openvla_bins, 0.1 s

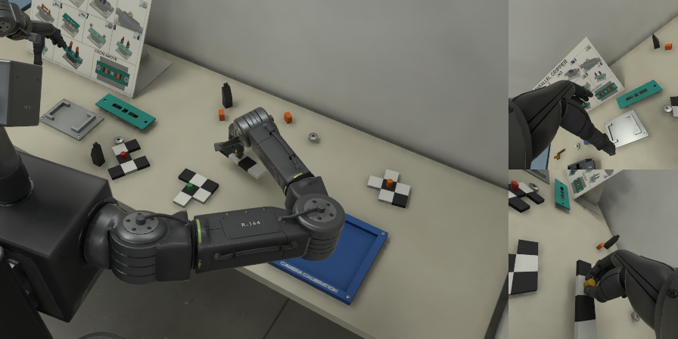R -39 -42 1411, 0 66 75, -27 -73 63, 6, tips 12 31 104, 20 50 105, 5 49 105, -8 34 48, -18 34 44. L -482 -268 1361, 0 66 75, -37 70 -61, 81, tips 13 10 103, 18 -89 104, 3 -90 105, -11 -90 102, -24 -88 86. Base. Camera 1110, 0 -66 -75

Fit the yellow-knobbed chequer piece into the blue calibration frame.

138 135 121 129 142 142 0 128 128 128 128 128 128 128 128 128 128 128 128 128 128 128 128 128 128 128 128 128 255 128 128 128 128 128 128 128 128 128 128 128 128 128 128 128 128 128 128
